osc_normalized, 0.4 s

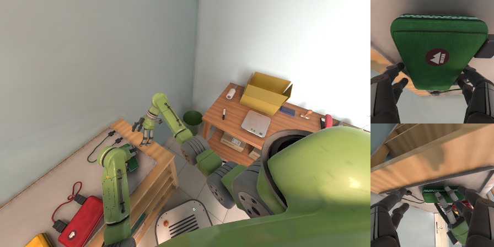R 558 75 86, -15 63 -77, -97 -23 0, 103, tips 18 -60 146, 18 59 146, -18 59 146, -18 -59 146. L 496 188 41, 48 12 -87, -24 97 0, 115, tips 18 67 147, 18 -64 147, -18 -61 148, -18 65 147. Base. Head -22 52. Camera 103 -27 704, 57 -23 -79, -37 -93 0

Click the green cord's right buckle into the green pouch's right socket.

[0.000, 0.000, 0.000, 0.000, 0.000, 0.000, -0.63, 0.000, 0.000, 0.000, 0.000, 0.000, 0.000, 0.000, 0.000, 0.000, 0.000, 0.000, 0.000, 0.000, 0.005, 0.100, 0.000, 0.000, 0.000, -0.94, 0.000, -0.017, 0.006, 0.000, 0.007, 0.003, 0.000, -0.010, 0.001, 0.000, -0.028, 0.009, 0.000, 0.000, 0.000, 0.000, 0.000]
